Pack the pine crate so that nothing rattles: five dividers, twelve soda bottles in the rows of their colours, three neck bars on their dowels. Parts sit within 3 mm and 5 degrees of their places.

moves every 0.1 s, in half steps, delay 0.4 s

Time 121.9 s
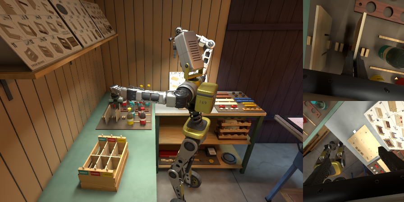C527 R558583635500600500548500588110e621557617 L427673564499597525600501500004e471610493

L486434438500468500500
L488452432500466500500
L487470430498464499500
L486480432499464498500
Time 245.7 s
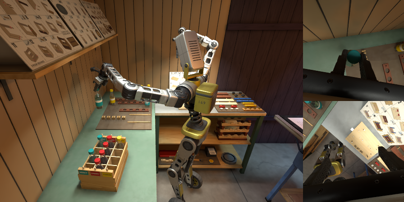C527 R565583636500600500554500584110e628557614 L398622533448583521538500593028e470595467

hold
hold
hold
B500500504
B500500513
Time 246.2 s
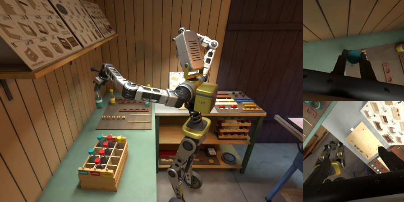C527 R565584636500600500554500584110e628557614 L398622533448583521538500592028e470595467

B500500527
L499498496 B500500540
R499500498 B500500552
L501496496 B500500561
R498500499 B500500567
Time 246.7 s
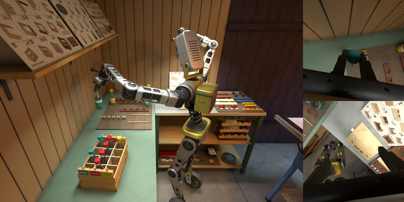C527 R561584636500600500550500587110e624557616 L398622526447583519534500594028e472595462

B500500571
B500500572
L502498499 B500500570
B500500565
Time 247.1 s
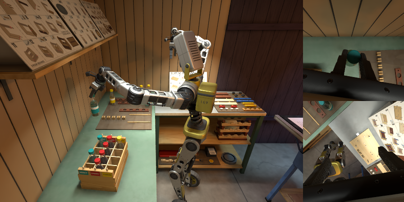C527 R543584631500600500536500593110e606557622 L399622497445583510519500598028e485595443

B500500558
L499498502 B500500548
L499498504 B500500535
R501500502 B500500522
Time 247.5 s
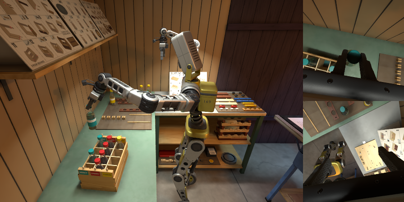C527 R519584620500600500515500599110e583557625 L409622457444583498497500600028e504595424

R503500503 L501496504
R503500503 L499496504
hold
hold
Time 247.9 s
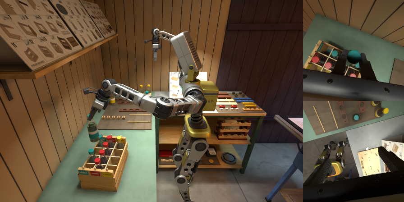C527 R507584610500600500502500600110e571557625 L419622435444583491484500599028e516595416

hold
L497522503
L494550507
L497570503
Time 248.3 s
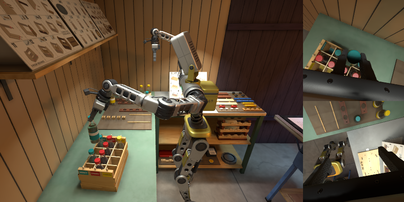C527 R507584610500600500501500600110e571557625 L419622435445583490483500599028e515595416

L500574500
L502566499
L502554501
L502554501
